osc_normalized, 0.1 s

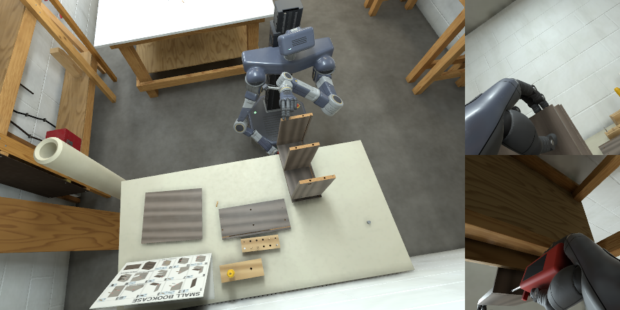R 505 -122 627, 3 -4 100, 94 35 -1, 35, tips 12 23 124, 18 72 125, 4 74 125, -12 63 120, -27 68 109. L 478 -142 1025, 89 -15 -42, -42 5 -91, 40, tips 15 -20 124, 23 -74 125, 6 -75 125, -10 -40 66, -21 -39 60. Base. Camera 1071 -395 2031, -40 -2 -91, 14 99 -8

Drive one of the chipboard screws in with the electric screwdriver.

[0.003, -0.005, 0.006, 0.000, 0.000, 0.000, 0.58, 0.000, 0.000, 0.000, 0.000, 0.000, 0.000, 0.000, 0.000, 0.000, 0.000, 0.000, 0.000, 0.000, 0.000, 0.000, 0.000, 0.000, 0.000, 0.000, 0.000, 0.000, 0.49, 0.000, 0.000, 0.000, 0.000, 0.000, 0.000, 0.000, 0.000, 0.000, 0.000, 0.000, 0.000, 0.000, 0.000, 0.000, 0.000, 0.000, 0.000]
